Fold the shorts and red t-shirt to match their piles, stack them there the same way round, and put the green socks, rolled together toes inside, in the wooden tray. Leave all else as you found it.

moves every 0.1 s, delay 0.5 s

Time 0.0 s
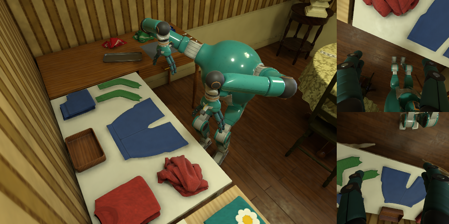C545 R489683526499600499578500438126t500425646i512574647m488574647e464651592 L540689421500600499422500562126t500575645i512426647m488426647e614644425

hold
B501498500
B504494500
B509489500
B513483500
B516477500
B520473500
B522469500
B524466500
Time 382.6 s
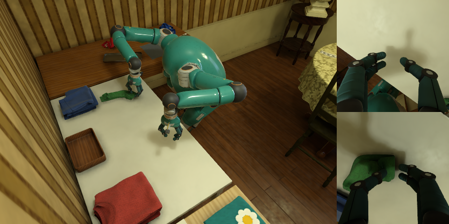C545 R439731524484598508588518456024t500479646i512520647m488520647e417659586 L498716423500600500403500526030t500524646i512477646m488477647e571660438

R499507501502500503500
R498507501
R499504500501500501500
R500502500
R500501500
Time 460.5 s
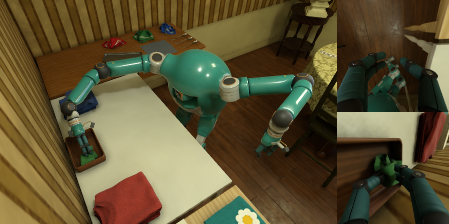C545 R396727407538568437535427442005t500483646i512505647m488506647e401681513 L605716395500600500409500458030t500524646i512477646m488477647e652660454

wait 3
R499502502504500502500
R498504504507500504500t500511495i500495496m500493496
R498504503509500506500t500498499i500510499m500509499
R498502503511500507500t500488499i500521499m500521499
R498501502513500507500t500486500i500523499m500522499
R498501502514500508500t500487500i500519499m500519499e510483481
R499501502514500509500t500495500i500509500m500508500
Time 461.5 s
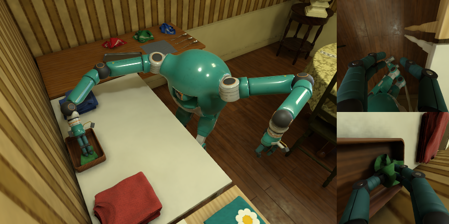C545 R395728407536572441537431438006t500483646i512505647m488506647e402680512 L605716395500600500409500458030t500524646i512477646m488477647e652660454

R498500503514500509500t500499500i500502500m500502500
R498501503513500508500i500499501
R498499502512500507500t500504500i500497500m500497500
R498500502512500507500t500510498i500493499m500492499
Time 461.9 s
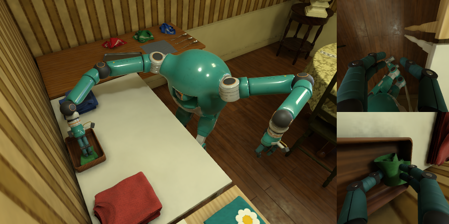C545 R394729409527585455544448427040t500470645i512527646m488527646e405675505 L605716395500600500409500458030t500524646i512477646m488477647e652660454

R499500502512500508500t500514497i500490498m500490498
R499499502511500507500t500509498i500493499
R499499501511500506500t500504500m500496500
R500499500510500506500t500500501
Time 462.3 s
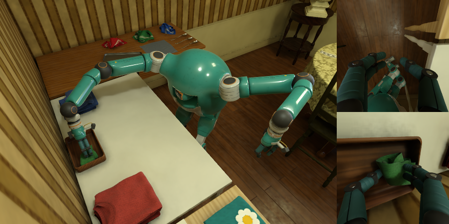C545 R393729411516595473548468418042t500470645i512529646m488529646e410670497 L605716395500600500409500459030t500524646i512477646m488477647e652659454

R501499499508500505500t500499501i500500501
R500499499504500503500t500498501
R500500500
Rm500500501
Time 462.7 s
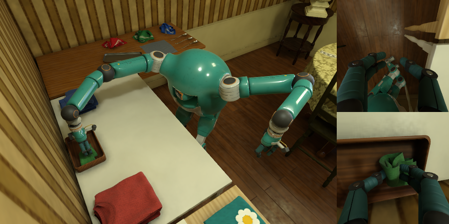C545 R392729412507599490551488415023t500481643i512521645m488521645e416669488 L605716395500600500409500459030t500524646i512477646m488477647e652660454

Rt500499501
hold
hold
hold
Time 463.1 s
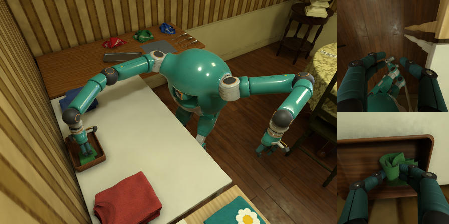C545 R393728412502600497551496414024t500479644i512521646m488520646e419669483 L605716395500600500409500459030t500524646i512477646m488477647e652660454

R499500501t500496500i500504501m500504500
R499500502t500489500i500511501m500511500
R499500502t500485500i500515500m500515500
R499500502t500488500m500513500
Rt500493500
R499500501i500503500
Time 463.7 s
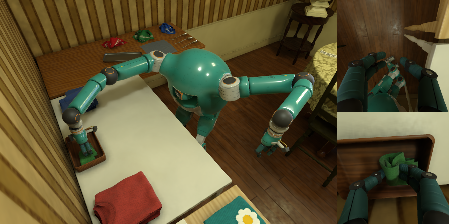C545 R392728412502600497551496414027t500478645i512522646m488521647e419669483 L605716395500600500409500458030t500524646i512477646m488477647e652660454

R499500502
R499500502
R499500501
hold
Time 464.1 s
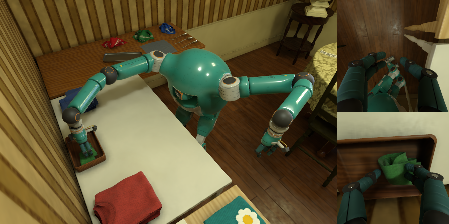C545 R392728413502600497551496414055t500463645i512536646m488536647e418669484 L605716395500600500409500458030t500524646i512477646m488477647e652660454

hold
hold
hold
hold
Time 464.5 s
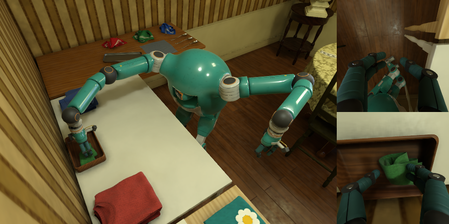C545 R392728413502600497551496414057t500462645i512537646m488537647e418669485 L605716395500600500409500458030t500524646i512477646m488477647e652660454

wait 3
R500497500499500499500
R500494500498500499500
R500491500497500499500
R500489500497500498500
R500488500497500498500
R501488499498500498500
R502488500498500499500
R503489500498500499500
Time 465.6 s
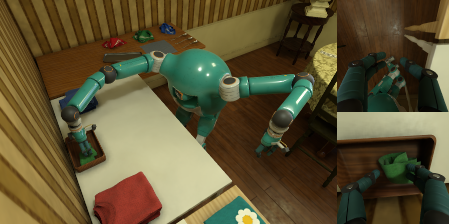C545 R392726413503600494551493414057t500462645i512537646m488537647e417668487 L605716395500600500409500458030t500524646i512477646m488477647e652660454

R503490501498500499500
R505490502
R505490502499500499500e499491507
R505490502498500498500
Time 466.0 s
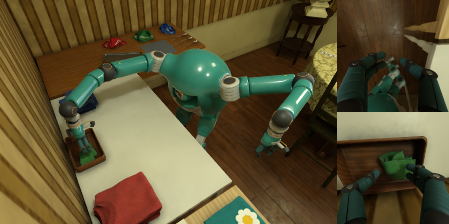C545 R392721413506599491551489414057t500462645i512537646m488537647e416666488 L605716395500600500409500458030t500524646i512477646m488477647e652660454

R505490502
R506489502499500499500
R506491502
R506491502499500499500
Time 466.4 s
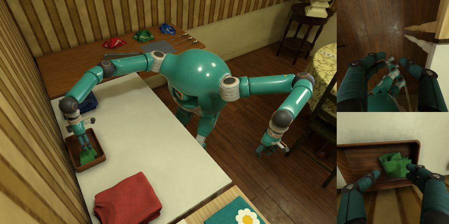C545 R394717414507599488551486415057t500462645i512537646m488537647e415663491 L605716395500600500409500459030t500524646i512477646m488477647e652660454

R504492502
R503494501
hold
hold
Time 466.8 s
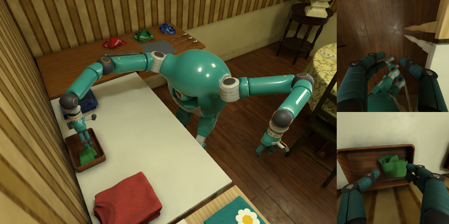C545 R396712415508599487550484415057t500462645i512537646m488537647e414660494 L605716395500600500409500458030t500524646i512477646m488477647e652660454

hold
R500500501
R499500503499500500500 B500501500
R497500505 B501503501
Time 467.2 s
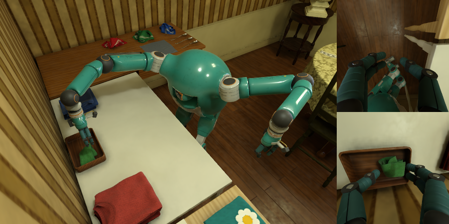C545 R398710415509599486550483415057t500462645i512537646m488537647e413659495 L605716395500600500409500458030t500524646i512477646m488477647e652660454

R495500508 B503505503
R493500511501501500500 B504507505
R491501514 B505509505
R489500516500501500500 B505510506
R489500518500502500500 B506511507
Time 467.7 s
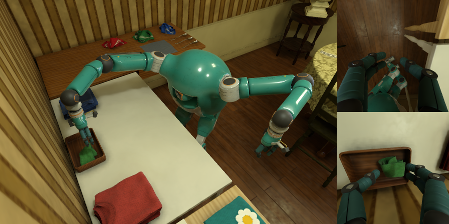C545 R398710416509598485550482415057t500462645i512537646m488537647e413659496 L605716395500600500409500458030t500524646i512477646m488477647e652660454

R488500520500502500500e492496520 B506513507
R487500521e492496520 B507514507
R487499522500501500500e492498522 B507514508
R486500523500502500500e492499521 B507514508
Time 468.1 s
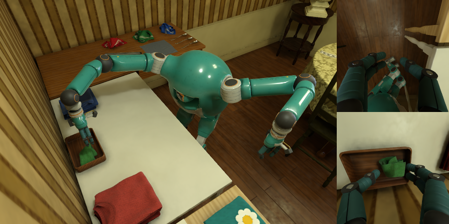C545 R398710416509599485550483415057t500462645i512537646m488537647e412659496 L609716392500600500410500457030t500524646i512477646m488477647e655660452

R486500522500502500500 B507514508
R488500520500502500500 B506513508
R489500519 B506512507
R489500518500501500500 B505511506
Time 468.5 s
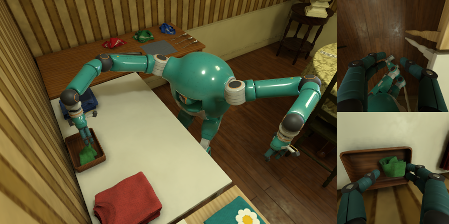C545 R398710416509598485551483415057t500462645i512537646m488537647e412657496 L615716388500600500411500455030t500524646i512477646m488477647e660660449

R490500516500501500500 B505510505
R492500513501501500500 B504508505
R494500510 B503506504
R496500506500501500500 B502504502
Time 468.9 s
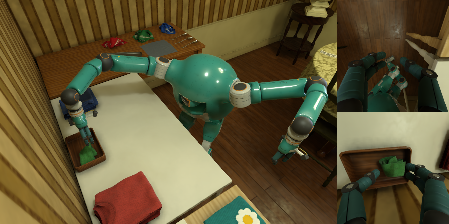C545 R398710416509598485550483415057t500462645i512537647m488537647e413657496 L621716385500600500412500453030t500524646i512477646m488477647e665660446

R498500504
R499500501
hold
hold
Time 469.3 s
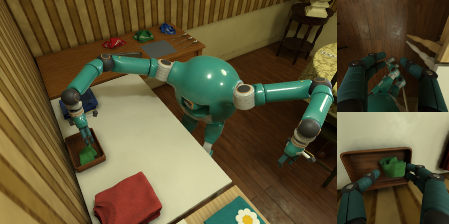C545 R398710416509599485550483415057t500462645i512537647m488537647e414658496 L626716382500600500412500452030t500524646i512477646m488477647e668660444

hold
R499503498502500501500
R497505497504499503500
R496508495506499504500
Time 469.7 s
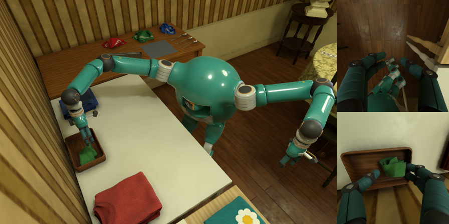C545 R397710416508599485550483415057t500462645i512537647m488537647e414658496 L626716382500600500413500452030t500524646i512477646m488477647e668660444

R495510494507499504500
R495511493508498505500
R495511493508498506500
R495511494509498506500
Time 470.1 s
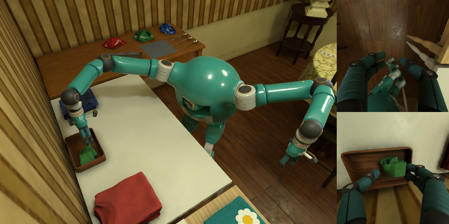C545 R397711416507599487550485415057t500462645i512537647m488537647e415658494 L626716382500600500413500452030t500524646i512477646m488477647e668660444

R496512495509498506500
R497512496509498506500
R498512497508499505500
R498512498506499504500
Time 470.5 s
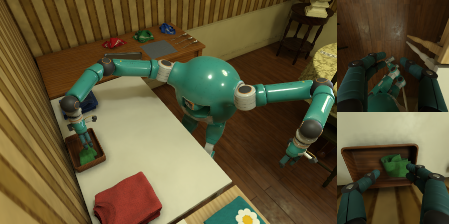C545 R395715414501600498553498415057t500462645i512537647m488537647e417659485 L626716382500600500413500452030t500524646i512477646m488477647e668660444

R498513498504499503500
R499513498504500503500
R500513498504500503500
R500511499503499502500
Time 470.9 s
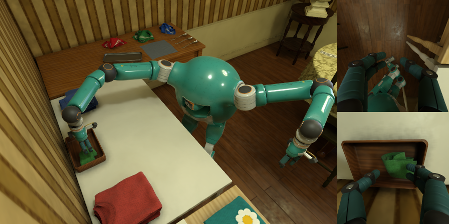C545 R393720412492599511554514417057t500462645i512537647m488537647e421662475 L626716382500600500413500452030t500524646i512477646m488477647e668660444

R500508500502500501500
R500504500501500501500
hold
hold
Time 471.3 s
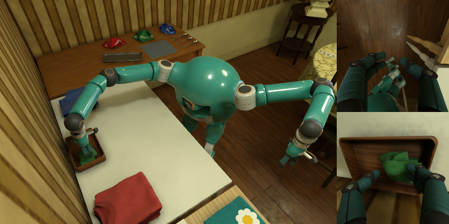C545 R393725411488598518554522419057t500462645i512537647m488537647e423665471 L626716382500600500413500452030t500524646i512477646m488477647e668660444

hold
hold
hold
hold
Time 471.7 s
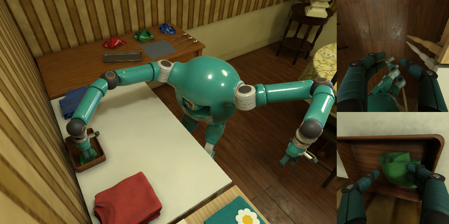C545 R392728411486597521554525420057t500462645i512537646m488537647e423666470 L626716382500600500413500452030t500524646i512477646m488477647e668660444

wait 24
R500503500t500503500i500497500m500497500
R500505500t500512500i500488500m500488500
R500506500t500512500m500488500
R500504500t500512500i500488500m500488500
R500503500t500512500i500488500m500488500
Rt500512500i500488500m500488500
R499502500t500507498i500495499m500495499
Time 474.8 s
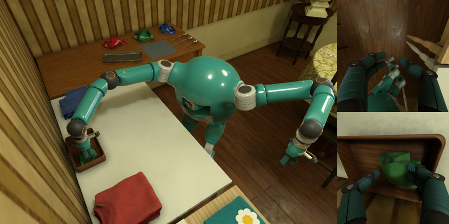C545 R392729411486597521554525420051t500466646i512533647m488534647e423666470 L626716382500600500413500452030t500524646i512477646m488477647e668660444

Rt500518492i500486495m500486495e502496499
Rt500527486i500479491m500478491
R500500500501500501500m500480492
R500502500502500501500t500519491i500484494m500484494
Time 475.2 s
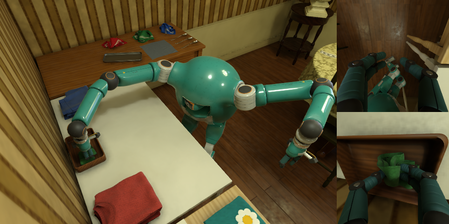C545 R392730411486597521554525420021t500481646i512519647m488519647e423667470 L626716382500600500413500452030t500524646i512477646m488477647e668660444

R500501500503500502500t500517492i500486495m500486495
R500501500503500502500t500515493i500488495m500487495
R501501500503500502500t500514494i500489496m500488496
R500501500504500502500t500512495i500490497m500490497
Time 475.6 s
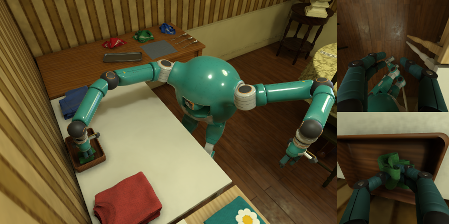C545 R392731411485597521554526420005t500490643i512512644m488512645e424666469 L626716382500600500413500452030t500524646i512477646m488477647e668660444

R500501500504500502500t500510496i500492497m500492497
Rt500509497i500493498
R500500500501500501500t500507497i500494498m500494498
Rt500506498i500496499m500496499
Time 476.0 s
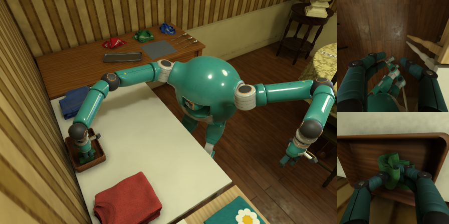C545 R392731411483595525553531421006t500489643i512512645m488512645e425666467 L626716382500600500413500452030t500524646i512477646m488477647e668660444

Rt500505498i500497499m500497499
Rt500503499m500498499
R500501500t500502500i500498500m500498500
Rt500503499
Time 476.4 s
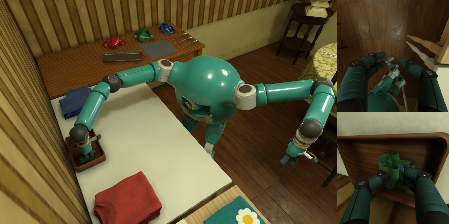C545 R392731411481594529552535422007t500488644i512512646m488512646e426667465 L626716382500600500413500452030t500524646i512477646m488477647e668660444

R499499500497500498500t500508497i500494498m500494498
R499497500494500496500t500513494i500490496m500490496
R499494501492500494500t500512495
R500492501490500493500i500491497m500492497
R500493501489500493500t500510496i500492497
R500495500488501492500
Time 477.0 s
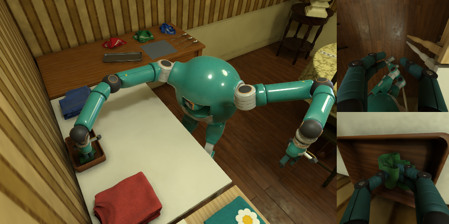C545 R392730411481594527553533422008t500487645i512513646m488512646e426667465 L626716382500600500413500452030t500524646i512477646m488477647e668660444

R500496500489501492500t500509496
R500496501489501492500i500493497m500492497
R500497501488501492500m500493497
R499498501488501492500t500508497
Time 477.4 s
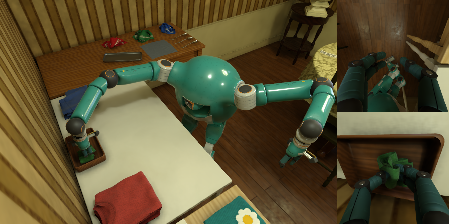C545 R392728411490599514555517418006t500489644i512512646m488512646e421664474 L626716382500600500413500452030t500524646i512477646m488477647e668660444

R499498500489500492500
R500498500489500492500m500492497
R501500500488501492500
R500500500488501493500
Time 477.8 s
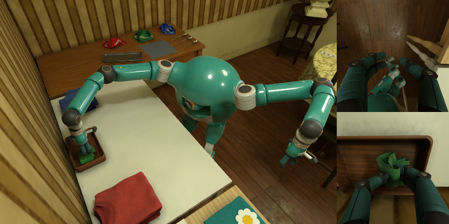C545 R393726411502600496555496416006t500489644i512512646m488513646e416665483 L626716382500600500413500452030t500524646i512477646m488477647e668660444

R500500500489501493500
R500500499488501492500
R501501498488501492500
R501501498488500492500t500507497m500493497e497505514
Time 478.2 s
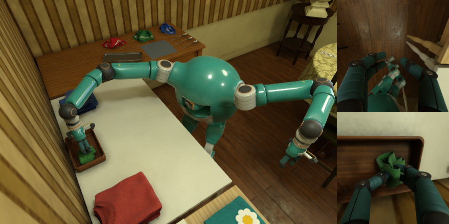C545 R393726410514597479553475419006t500489644i512513646m488513646e413667492 L626716382500600500413500452030t500524646i512477646m488477647e668660444

R501500498488500492500
R501500498489501493500
R502501498489501493500
R503502497488501493500m500492497
